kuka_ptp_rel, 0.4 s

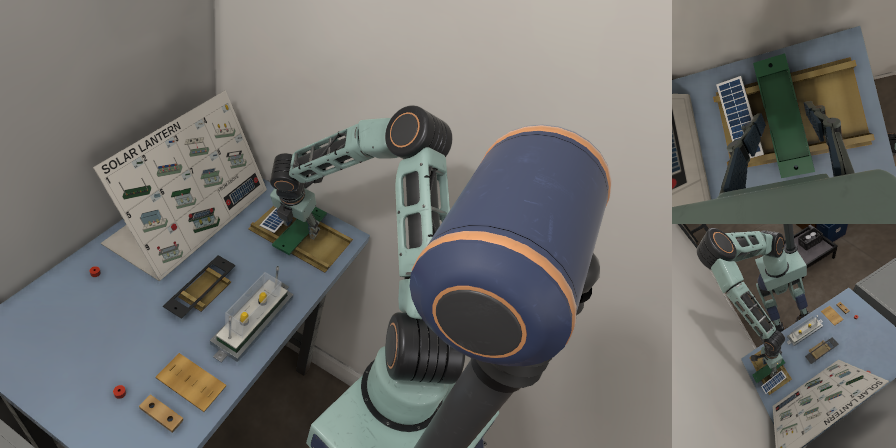R joints 47 54 40 99 -77 50 -66, 543 -262 33, 9 -38 -92, -97 -24 0, 71. Torso joints 359. Base. Camera -92 490 1025, 41 -59 -70, -72 -68 15

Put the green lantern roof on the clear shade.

PTP_REL {A1 -0.05, A2 0.02, A3 -0.04, A4 -0.02, A5 -0.02, A6 -0.02, A7 0.04}
GRIP(49.0)
